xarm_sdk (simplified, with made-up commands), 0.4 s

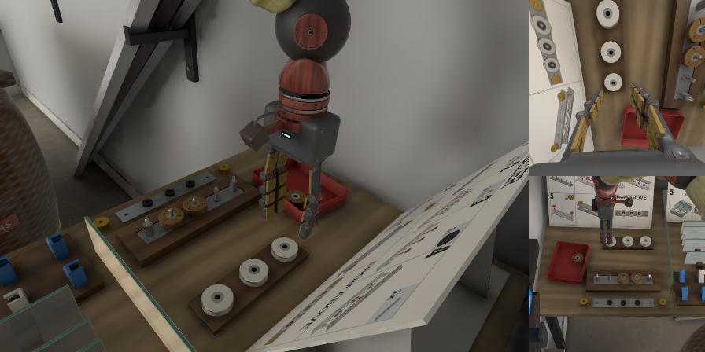R 677 181 80, 0 1 -100, -93 36 1, 57. Camera 790 -201 418, -32 76 -56, 91 42 5
arm.set_servo_cartesian([676.8, 180.7, 80.4, 179.6, 0.4, -111.3])
arm.set_gripper_position(364)

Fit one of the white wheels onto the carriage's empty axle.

arm.set_servo_cartesian([679.8, 166.2, 64.5, 179.9, 0.0, -110.1])
